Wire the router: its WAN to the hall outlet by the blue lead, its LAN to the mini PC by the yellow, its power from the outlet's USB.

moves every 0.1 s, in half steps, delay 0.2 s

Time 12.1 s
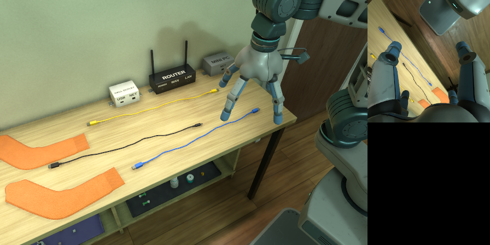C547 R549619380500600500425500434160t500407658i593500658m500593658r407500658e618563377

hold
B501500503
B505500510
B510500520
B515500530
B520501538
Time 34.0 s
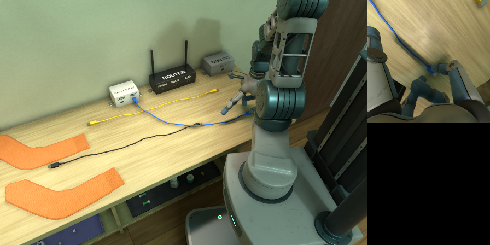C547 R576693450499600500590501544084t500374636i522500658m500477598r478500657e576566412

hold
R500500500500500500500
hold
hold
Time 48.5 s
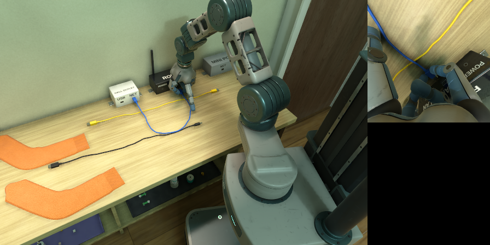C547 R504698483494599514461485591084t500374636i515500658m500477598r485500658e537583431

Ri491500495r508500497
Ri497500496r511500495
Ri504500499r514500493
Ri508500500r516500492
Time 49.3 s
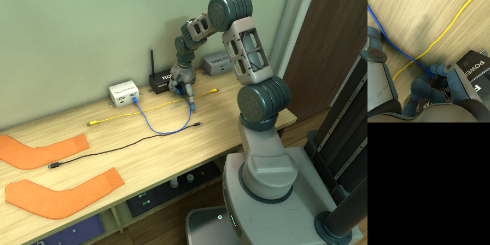C547 R505698483494599514461485591084t500374636i522500659m500477598r493500655e537583431

R500494500
R500486500
R496478496500494500500r493500503
R491476492497486500500i493500497r492500504
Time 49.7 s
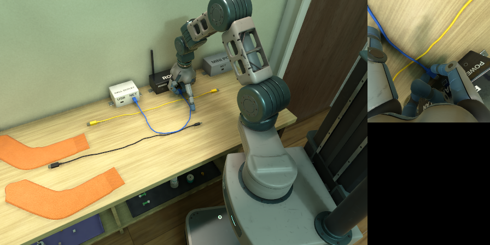C547 R504698483494599514461485591084t500374636i518500657m500477598r489500656e537582431

R491484492497486500500i493500497r491500504
R493492495499490499500i495500497r496500502
R497496497i496500498r502500499
R499498499500498500500r506500498
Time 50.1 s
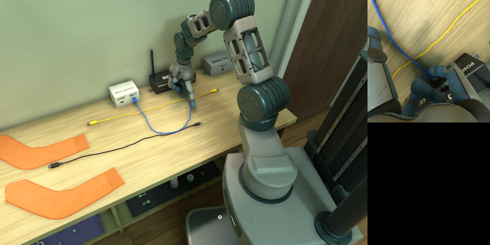C547 R503694482493599512454486587084t500374636i512500655m500477598r480500660e537581429

Rr506500497
R500500500
Ri509500504r496500499
Ri511500504
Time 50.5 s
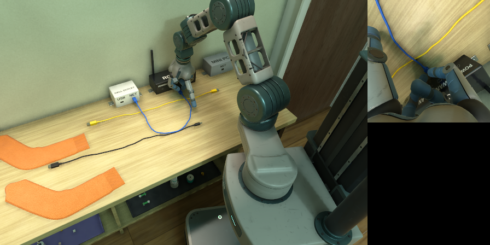C547 R503694481493599512452486587084t500374636i509500653m500477598r484500659e538581429

Rr495500500
hold
Ri502500501
hold
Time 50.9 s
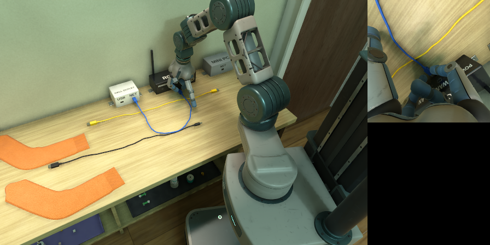C547 R503694481493599512452486587084t500374636i519500657m500477598r481500658e537581429

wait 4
R504506504499502499500
R508512509496502498500
R505518506496502498500
R503518503496502498500
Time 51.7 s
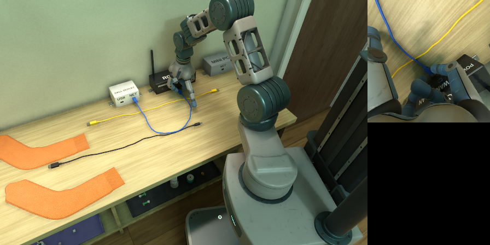C547 R503694482494599511453487587084t500374636i520500658m500477598r480500658e537581430

R500514500
R500512500
hold
hold
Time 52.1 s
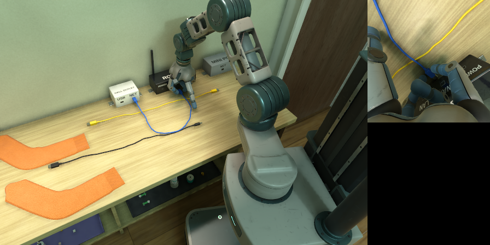C547 R504698483495599509453490588084t500374636i520500658m500477598r480500658e536584432

hold
Ri494500500r506500500
hold
hold
hold
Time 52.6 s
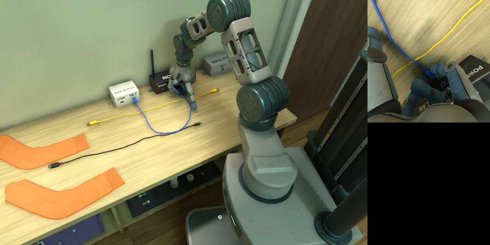C547 R504698483495599509453490588084t500374636i516500658m500476598r484500658e536584432

Ri497500499r503500499
Ri495500498r505500498
Ri493500498r506500498
Ri492500497r507500497
Ri492500497r508500497
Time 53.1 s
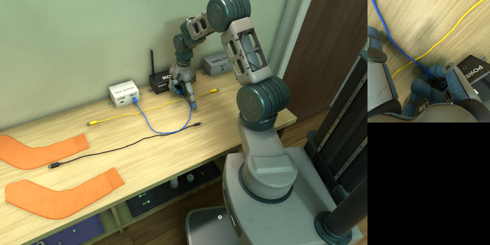C547 R504698483495599509453490588084t500374636i515500658m500476598r485500658e536584432

Ri491500496r509500496
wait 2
R502496496
R502490493
R502482490500498500500
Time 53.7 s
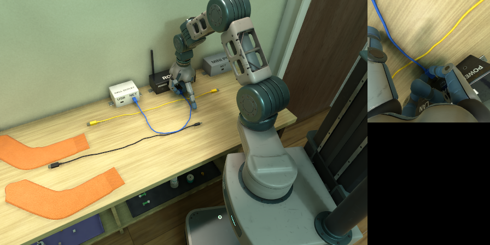C547 R504698483495599509453490588084t500374636i514500658m500477598r485500658e536584432

R501480486
R495482491500498500500
R492486497500498500500
R493492501
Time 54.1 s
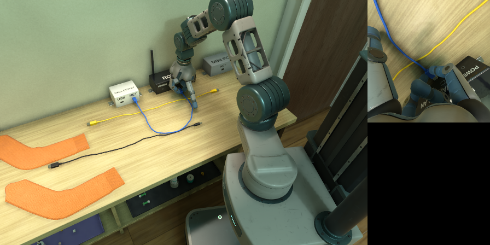C547 R504695480495599509453489587084t500374636i514500658m500477598r485500658e537581430

hold
hold
R495500510
R489500518
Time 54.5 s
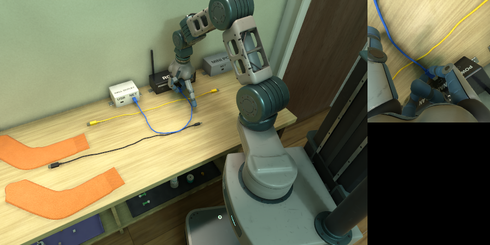C547 R503693480495599509452489587084t500374636i514500658m500477598r485500658e537581429

R489500518
R492500512
R495498510
R494498511
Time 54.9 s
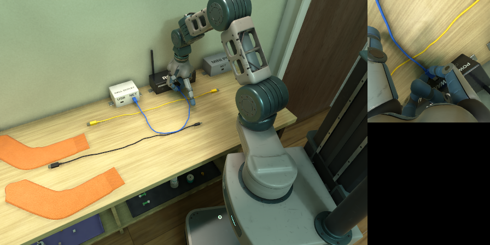C547 R501693483495599509452490587084t500374636i514500658m500477598r485500658e536583431

R494500511
R494500511
R495500507
R500500500
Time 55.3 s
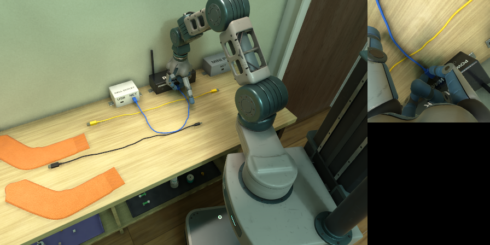C547 R500693485495599509452490587084t500374636i514500658m500477598r486500658e535584432

hold
hold
hold
Ri492500499r509500499
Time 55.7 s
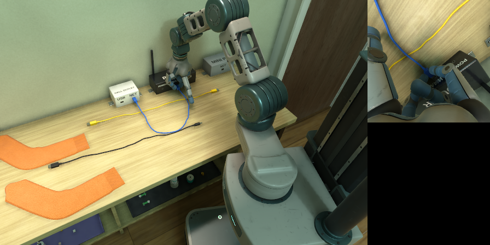C547 R500693486495599509452490587084t500374636i514500658m500477598r485500658e535584432

Ri489500498r511500498
Rr510500499
Ri484500494r515500494
Ri481500490r519500490
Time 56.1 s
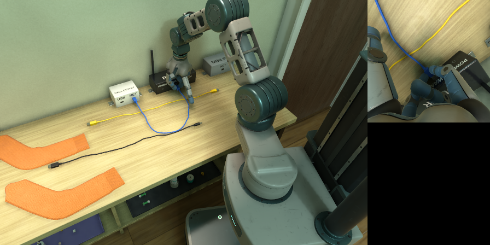C547 R500693485495599509452490587084t500374636i514500660m500477598r486500661e535584432

hold
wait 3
R500498500
R499496501
R497496505
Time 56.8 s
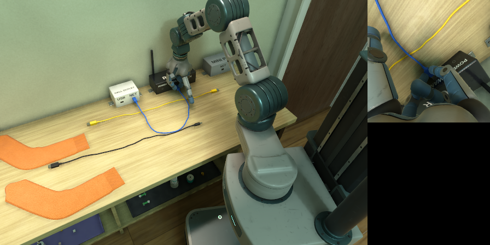C547 R500693485495599509452490587084t500374636i513500661m500477598r486500661e535584432

R495498510
R494500511
R494500511
hold
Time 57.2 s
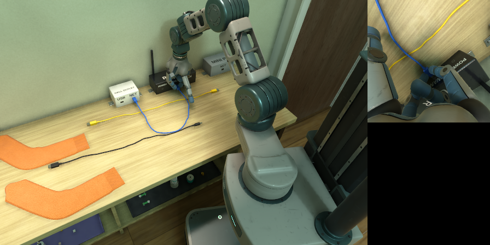C547 R500692486495599509452490587084t500374636i513500661m500477598r486500661e535584432

hold
R498500504
R500500500
hold
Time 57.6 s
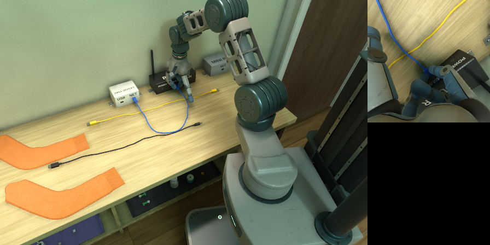C547 R500692486495600508452490587084t500374636i513500661m500477598r486500661e534584432

hold
Ri510500500r498500498
Rr490500500
Ri510500500
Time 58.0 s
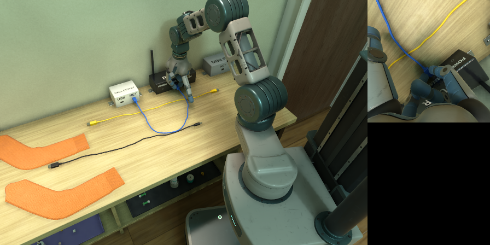C547 R500692486495599509452490587084t500374636i513500661m500477598r486500661e535584432

Ri508500499r490500500
Ri498500497r500500497
Ri495500497r504500497
Ri494500498r505500498
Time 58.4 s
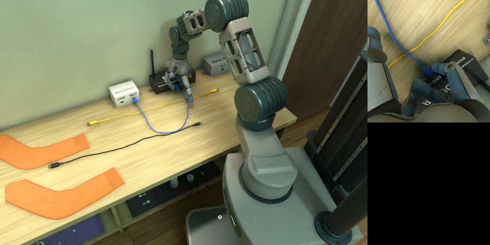C547 R500692486495599509452489587084t500374636i524500660m500477598r477500660e535584432

hold
Rr502500500
hold
hold
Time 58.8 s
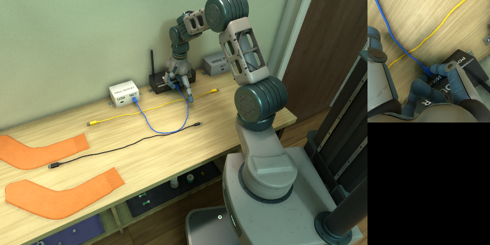C547 R500692486495599509452489587084t500374636i519500657m500477598r481500658e535584432

R511508482504500502500
R519516467508500503500
R516512473
hold
R500500497500500500500
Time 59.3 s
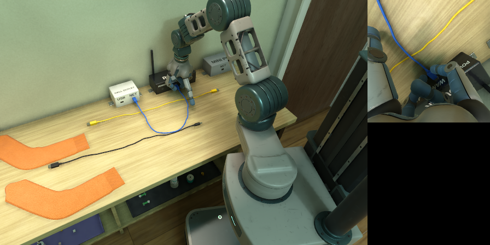C547 R502694483494599512452486587084t500374636i518500657m500477598r482500658e536582430

hold
hold
Ri489500499r511500498
hold
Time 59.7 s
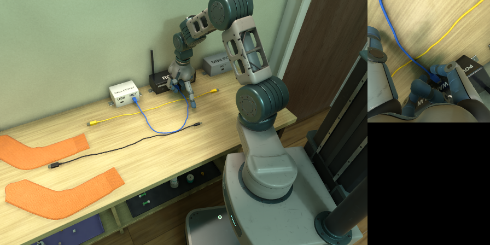C547 R502694482493599513452485586084t500374636i518500657m500477598r482500658e537581429

R500500500
Ri495500499
Ri493500497r507500498
Ri490500495r510500496
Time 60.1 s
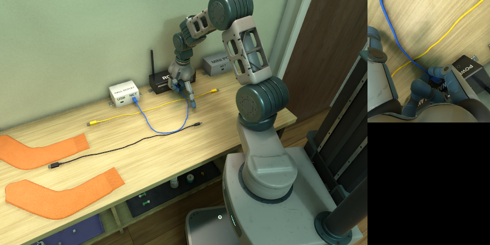C547 R502695482493599513452485587084t500374636i511500658m500477598r489500657e537581429

Ri487500493r513500495
Ri485500491r515500493
Ri482500489r516500491
Ri481500488r516500490
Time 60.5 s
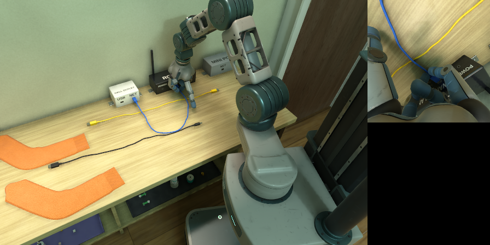C547 R502695482493599513452485587084t500374636i511500658m500477598r491500658e537581429

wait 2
R495500510
R489502518
R486500523
R484498527
